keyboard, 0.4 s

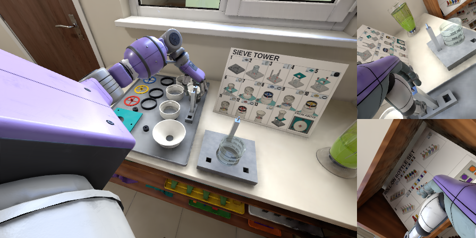R 331 405 -213, 61 0 79, 79 0 -61, 96, tips 15 -12 123, 21 106 124, 4 106 125, -13 107 122. L 64 371 503, -1 100 0, -96 -1 29, 34, tips 15 -22 124, 24 -71 125, 6 -71 125, -10 -40 66. Base. Head 50 46. Camera 499, 0 72 69, 100 0 0

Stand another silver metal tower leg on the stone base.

L> x6 thumb 0 -5 0 index 0 4 0 middle 0 5 0
